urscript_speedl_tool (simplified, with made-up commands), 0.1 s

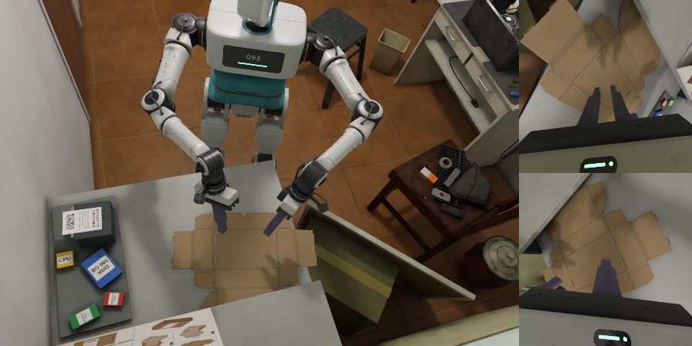R 28 1201 468, 18 90 -39, -81 36 46, 0. L 180 1203 474, -37 87 -32, -44 -47 -77, 24. Base. Camera 2144, 11 87 49, 99 -12 0

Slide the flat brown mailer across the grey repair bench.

right: speedl(in_tool([0.000, 0.000, 0.000, 0.00, 0.00, 0.00]), a=5)
right: rq_move(255)
left: speedl(in_tool([0.000, 0.000, 0.000, -0.01, 0.00, 0.06]), a=5)
left: rq_move(255)
set_base([0.000, 0.000, 0.00])
